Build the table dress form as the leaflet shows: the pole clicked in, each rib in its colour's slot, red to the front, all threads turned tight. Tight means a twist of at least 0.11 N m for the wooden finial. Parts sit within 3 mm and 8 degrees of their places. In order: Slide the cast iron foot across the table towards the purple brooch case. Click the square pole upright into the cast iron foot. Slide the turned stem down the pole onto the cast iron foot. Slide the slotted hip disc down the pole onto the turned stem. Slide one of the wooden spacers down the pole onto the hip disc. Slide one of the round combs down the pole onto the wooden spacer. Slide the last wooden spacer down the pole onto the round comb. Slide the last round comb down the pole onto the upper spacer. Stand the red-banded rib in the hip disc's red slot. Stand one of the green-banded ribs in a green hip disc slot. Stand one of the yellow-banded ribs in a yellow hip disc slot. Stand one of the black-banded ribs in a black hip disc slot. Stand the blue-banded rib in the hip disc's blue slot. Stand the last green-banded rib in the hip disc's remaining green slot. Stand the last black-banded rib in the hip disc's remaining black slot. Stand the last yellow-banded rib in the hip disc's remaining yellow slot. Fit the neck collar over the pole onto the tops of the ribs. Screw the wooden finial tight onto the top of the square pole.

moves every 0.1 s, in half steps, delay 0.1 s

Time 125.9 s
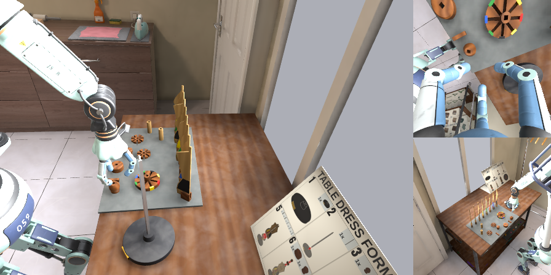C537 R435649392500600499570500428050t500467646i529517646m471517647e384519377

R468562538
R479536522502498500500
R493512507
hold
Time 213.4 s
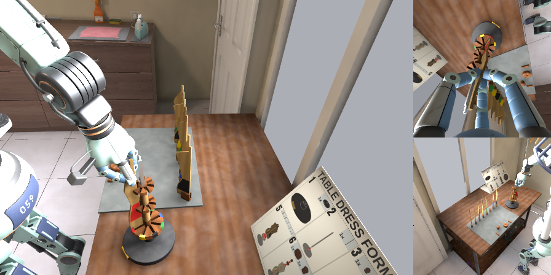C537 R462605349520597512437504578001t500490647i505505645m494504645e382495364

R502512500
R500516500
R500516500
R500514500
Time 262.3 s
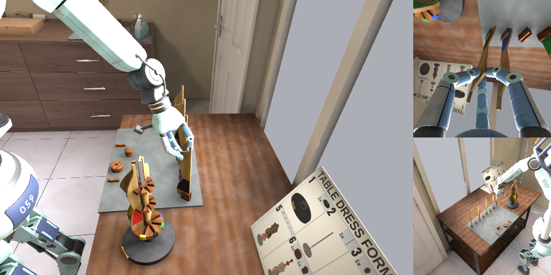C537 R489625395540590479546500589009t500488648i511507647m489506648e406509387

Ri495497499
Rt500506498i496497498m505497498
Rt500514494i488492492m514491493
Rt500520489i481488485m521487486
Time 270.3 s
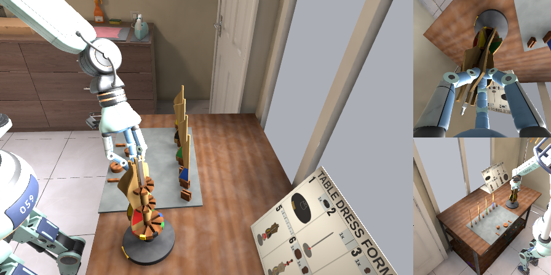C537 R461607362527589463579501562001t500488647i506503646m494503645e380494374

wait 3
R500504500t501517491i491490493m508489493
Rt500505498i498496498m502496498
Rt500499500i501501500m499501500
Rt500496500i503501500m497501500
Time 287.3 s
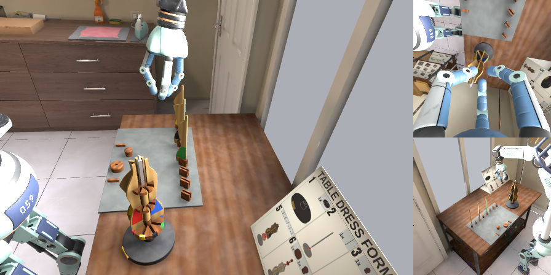C537 R476571396488598483598509481021t500482646i516509646m484509646e400504383

R500536549507464497500
R502550541505466495500
R500566549503460495500
R501578559503450495500
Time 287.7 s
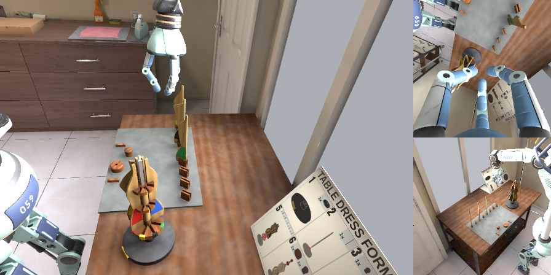C537 R476578405494599485600507506021t500482646i516509646m484509646e399504386

R501584566502446492500
R499586565502446492500
R500586563502446492500
R500586563500446492500
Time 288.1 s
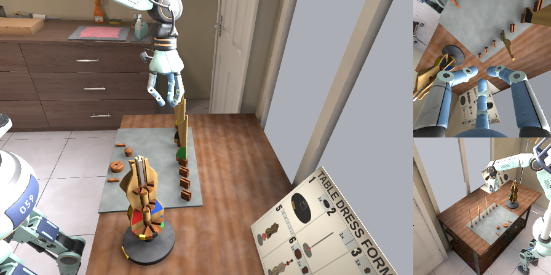C537 R476598421506599486587502549021t500482646i516510646m484509646e401507393

R499586565496446491500
R499584565496446491500
R501580559495450493500
R500572553495456493500
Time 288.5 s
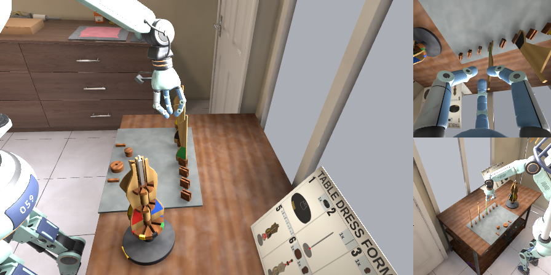C537 R477617435517598487560500580021t500482646i516510646m484509646e405513402

R500542531499472496500
R500512510
hold
hold
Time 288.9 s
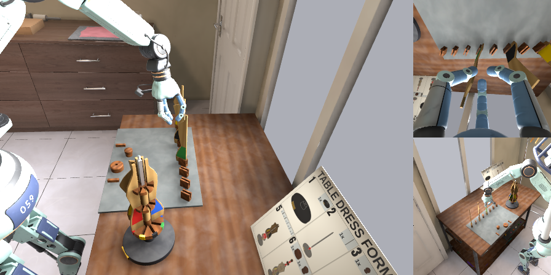C537 R477625441521597489546500589021t500482646i516510646m484509646e406515405

hold
R517508487
R533518476500500502500
R538520475
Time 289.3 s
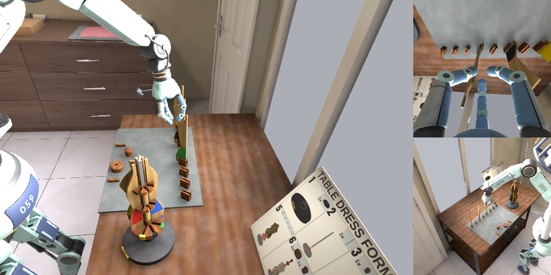C537 R479626439521597489546500589021t500482646i516510646m484509646e408517404

R534516480
R520508490
hold
R500500500
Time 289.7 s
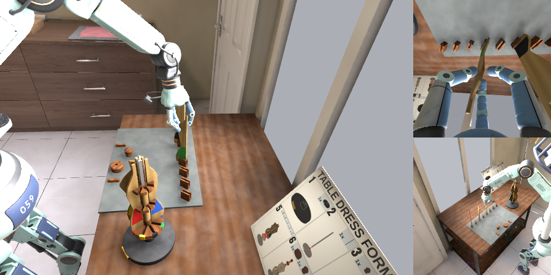C537 R485629436520597489546500589021t500482646i516510646m484509646e411519404

Rt500505500i497498500m504498500
hold
Rt500505500i497498500
Rt500505500i496498500m504498500
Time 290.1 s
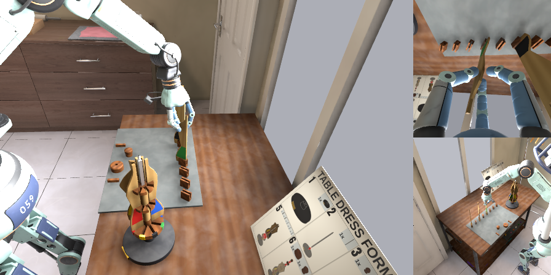C537 R485629436521597489546500589014t500486646i514508646m487507646e411519404

Rt500505500i496498500m504498500
Rt500503500i496498500
Rt500503498i497497498m504497498
Rt500510494i489492492m512492492
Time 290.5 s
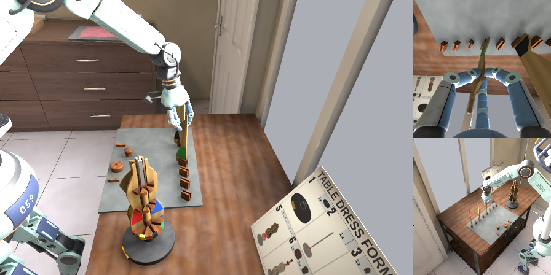C537 R485629436521597489546500589008t500489647i510507647m490507647e411519404

Rt500517489i482488486m519487485
Rt500519489i481487486m519486485
Rt500519489i484488488m516487487
Ri485488489m515487488
Rm515486488
Ri486487489
hold
R500494500
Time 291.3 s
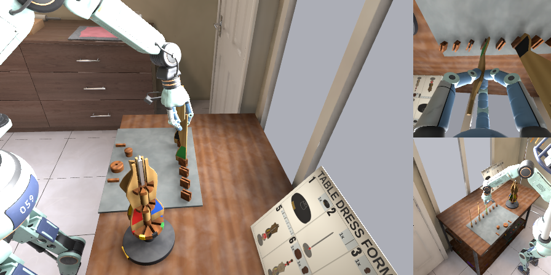C537 R485629436521597489546500589001t500490646i506505644m495505644e411519404

R500466500m514485488
R500434500
R500416500
R501416494500504500500i487486489m513485488
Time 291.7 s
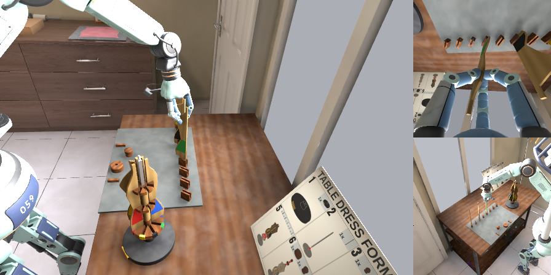C537 R485616436521597489546500589001t500490646i506505644m495505644e407515401

R508426471504526501500
R513440445509552504500
R517446434513562505500
R518448432513564505500
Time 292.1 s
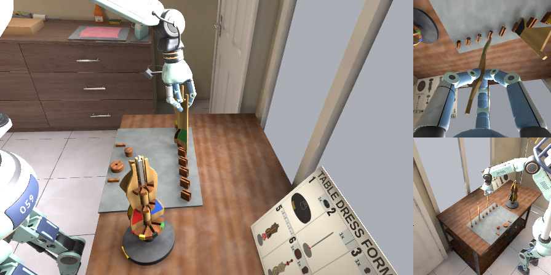C537 R487602426516598490571496570001t500490646i506505644m495505644e405510395

R518446432511566504500t500519488i488486490m512484488
R517448434511564504500
R518448432509566506500
R518446430507566507500
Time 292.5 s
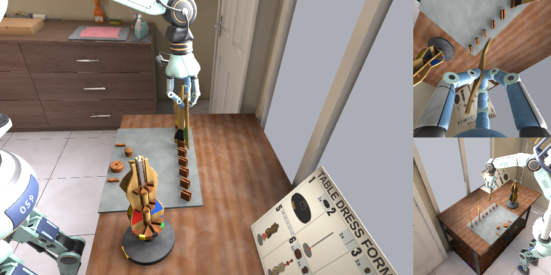C537 R491590411508599493596495526001t500489646i506505644m494505644e406509388

R518448432505566507500
R515448434505564505500t500520488i490486491m511484489
R516448432505564507500
R518448430502566509500
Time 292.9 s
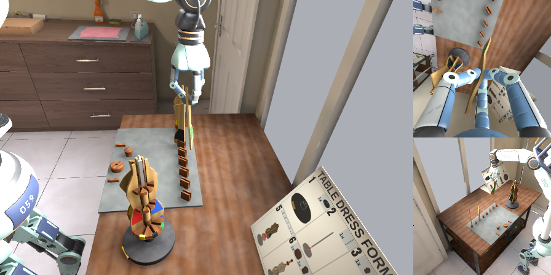C537 R494578396499600495597500477001t500489646i506504644m494504644e410511382

R518450432500566508500
R515450434498564508500
R509456433498564510500
R501462431496566509500
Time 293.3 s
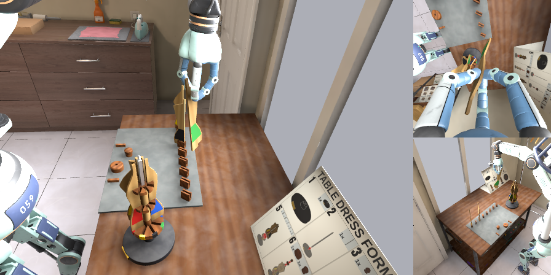C537 R497569383492600497578504438001t500489646i506504644m494504644e415515378

R486478428494564509500t500521487i491486491m510484490
R470492425492564511500
R460498423492564511500
R460500425492564511500
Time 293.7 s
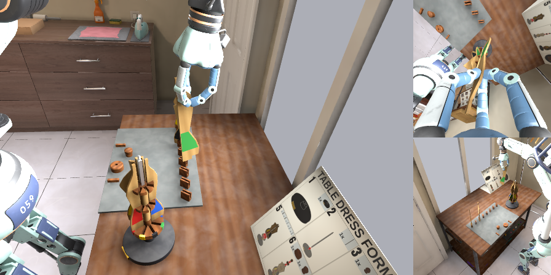C537 R491565365483599499533505406001t500489646i506504644m494504644e416516369

R458500424492564511500i492486492m509483490
R459502431492560511500
R456508453494546509500
R458514477497526505500
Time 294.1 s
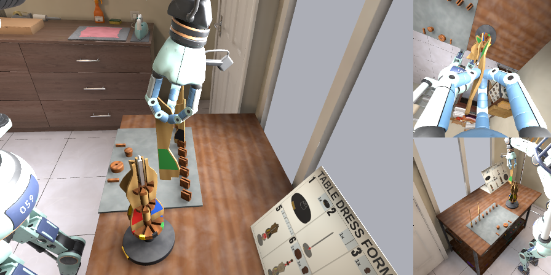C537 R483565352477597503493501400001t500489646i506504644m494504644e413513364

R473510495498510502500t500519489i483489487m518489486
R492504500
R502502500500500500500
hold
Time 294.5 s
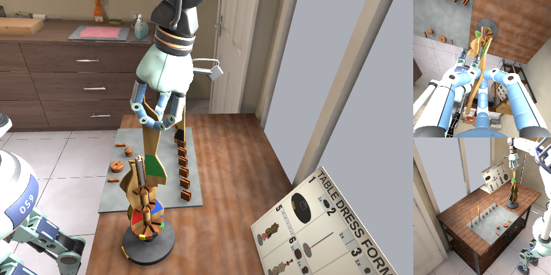C537 R479567350476597504485500401001t500490646i506505644m495505644e408509363

hold
R498502502502498498500
R497504504507496497500
hold
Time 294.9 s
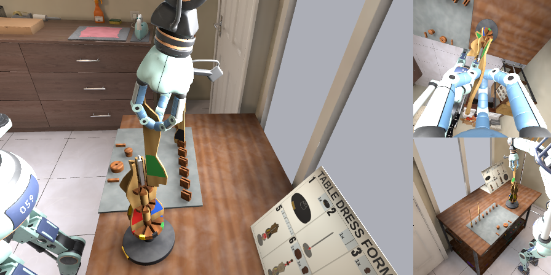C537 R478567351477597506487503401001t500490646i506505644m495505644e408509362

hold
hold
R498502502
R496508501
R498514502
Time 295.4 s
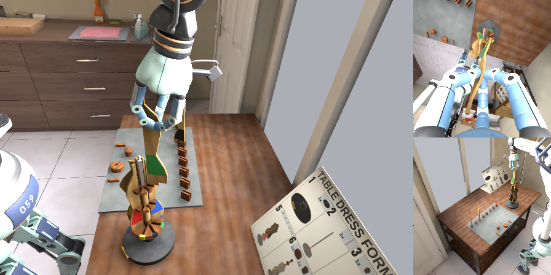C537 R478568351477597506487503401001t500490646i506505644m495505644e407508362

R500520500
R500514500
hold
hold
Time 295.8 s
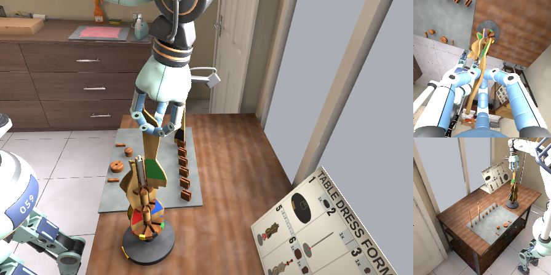C537 R478571351477597506487503401001t500490646i506505644m495505644e407508363

R500526500
R500552500
R500560500
R500554500500502498500
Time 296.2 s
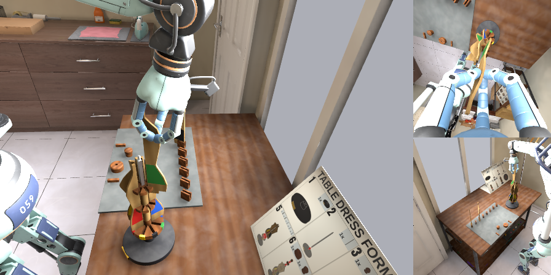C537 R478578351477597506487503401001t500490646i506505644m495505644e408509362

R500534500
hold
hold
R500500500
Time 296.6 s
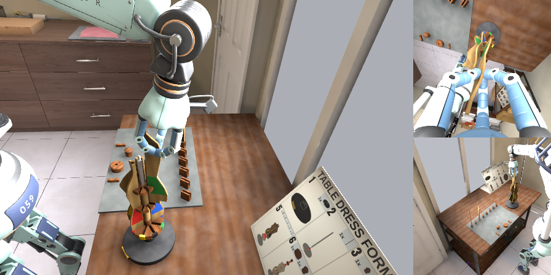C537 R478584351478597507486504401001t500490646i506505644m495505644e408509362

hold
R500502498
R500506498
R500514498
R500518500
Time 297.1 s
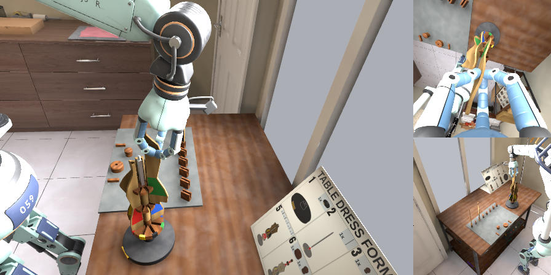C537 R478585351478597507486504401001t500490646i506505644m495505644e408509362

R500512500
hold
hold
R500528500
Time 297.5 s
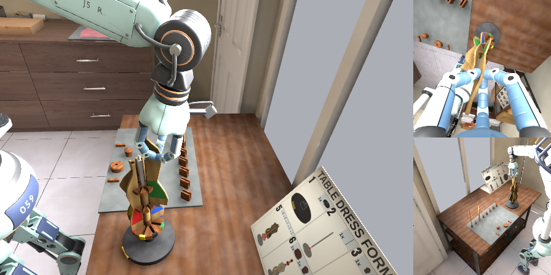C537 R478588351478597507486504401001t500490646i506505644m495505644e408509362

R500558500
R500568500
R500564500
R498554502
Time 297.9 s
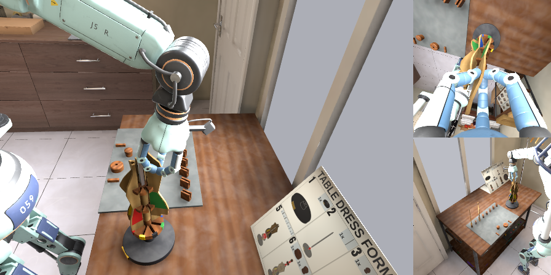C537 R478601351477597507486504401001t500490646i506505644m495505644e412512362

R496536501
R496518499
R498506500500502500500
hold
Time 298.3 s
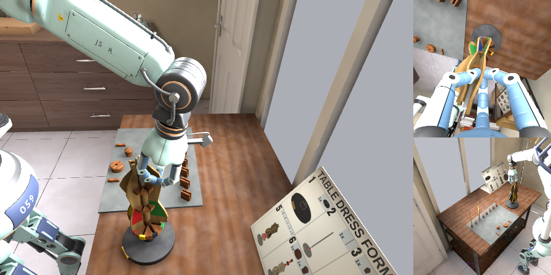C537 R477606351478597507486504401001t500490646i506505644m495505644e412513362

hold
R500502500
R500504500
R500510500
R500514500
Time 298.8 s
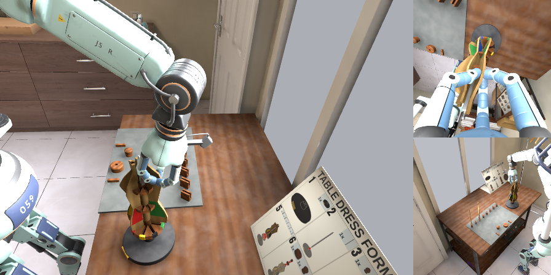C537 R477607351478597507485504401001t500490646i506505644m495505644e413513361

R500516500
R500514500
R500508500
hold
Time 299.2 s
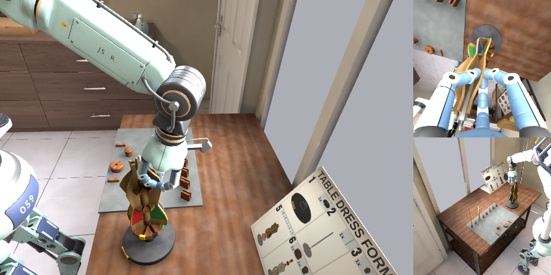C537 R477610351478597507485504401001t500490646i506505644m495505644e414514361

hold
hold
R500502500
R500504500
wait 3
R500504500t500509495i491494494m509493494
Rt500499500i499500500m501500500
Rt500498500i502501500m498501500
Rt500496500i504502500m497502500
